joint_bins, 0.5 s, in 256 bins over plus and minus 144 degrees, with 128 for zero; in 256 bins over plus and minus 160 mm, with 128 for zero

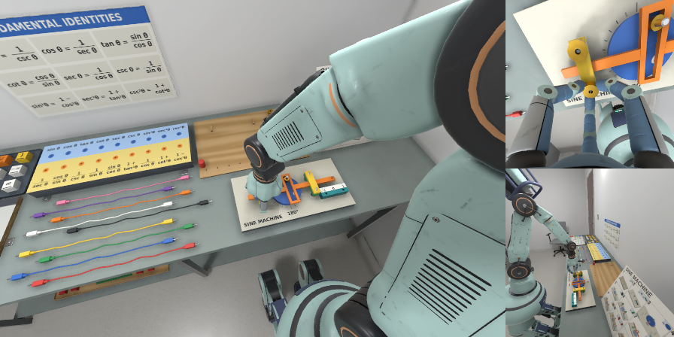R joints -19 5 135 -7 31 159, 289 104 68, 1 0 -100, -70 -71 0, 18, tips 0 -16 146, 16 10 146, -15 9 146. Torso joints 199. Base. Camera 45 194 635, 53 -13 -84, -24 -97 0

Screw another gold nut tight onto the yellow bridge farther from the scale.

128 128 128 128 128 135 60 128 113 132 143 137 133 112 137 133 128 128 128 128
